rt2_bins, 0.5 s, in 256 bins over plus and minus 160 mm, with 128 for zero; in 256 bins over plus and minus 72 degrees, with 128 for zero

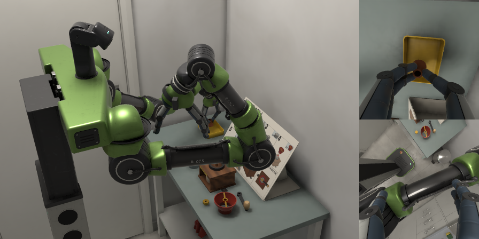R 245 -231 1385, 6 1 -100, 84 -54 4, 126, tips 0 -75 146, 12 74 147, -12 74 147. L 707 528 858, -6 0 -100, 100 -3 -6, 9, tips 0 14 144, 12 -13 147, -12 -13 146. Base. Camera -143 -1225 2103, 30 79 -54, 92 -38 -4

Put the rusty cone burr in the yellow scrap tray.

0 128 128 128 128 128 128 0 128 128 128 128 128 128 128 128 128 128 128 97 128 128 128 255 128 128 128 128 129 127 128 128 128 128 128 128
